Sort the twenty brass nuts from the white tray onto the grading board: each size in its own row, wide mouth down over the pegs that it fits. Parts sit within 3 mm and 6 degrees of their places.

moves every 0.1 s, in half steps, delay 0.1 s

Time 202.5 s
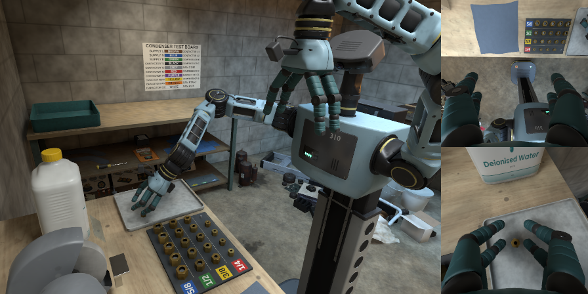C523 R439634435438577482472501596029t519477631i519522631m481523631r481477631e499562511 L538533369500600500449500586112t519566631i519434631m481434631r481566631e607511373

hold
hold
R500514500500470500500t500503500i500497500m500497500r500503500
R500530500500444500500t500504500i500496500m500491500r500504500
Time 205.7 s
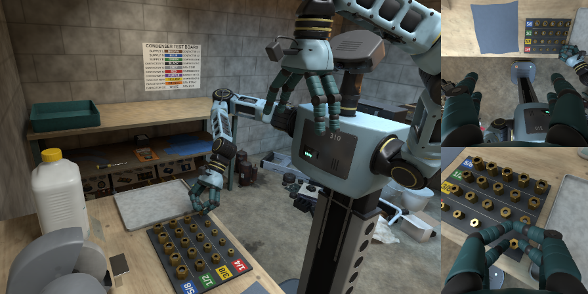C523 R489633432466577446416500554000t519493626i519503625m481512630r481485630e507566534 L538533369500600500449500586112t519566631i519434631m481434631r481566631e607511373

R502500499t500503499i500495497m500480490r500520491
R500502500500498500500t500496502i500504502m500489496r500511496
R500506500500496500500t500490504i500513505m500499500r500502500
R500510500t500490504i500514506m500503502r500500501
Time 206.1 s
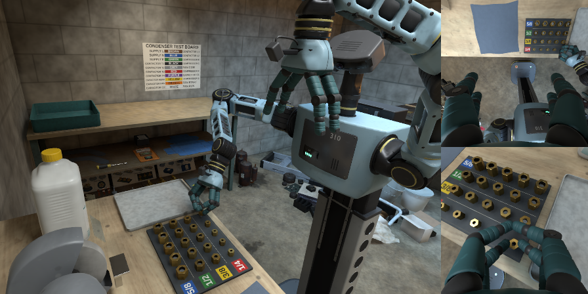C523 R489634432466577446415500553000t519491628i519505626m481513630r481485630e507566534 L538533369500600500449500586112t519566631i519434631m481434631r481566631e607511373

R502512499t500493503i500511505m500503501
R503512501t500498501m500502501
R503512501i500501501
R503510501t500501500
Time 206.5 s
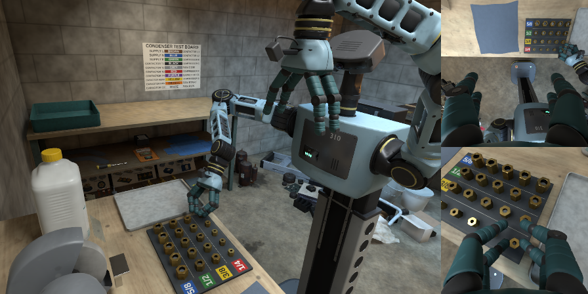C523 R488636432467577445415500552018t519482631i519517631m481516632r481484631e506567534 L538533369500600500449500586112t519566631i519434631m481434631r481566631e607511373

Rt500501500m500499499
Rt500501500i500499500
R502498499t500501500r500502500
Rt500501500i500499500
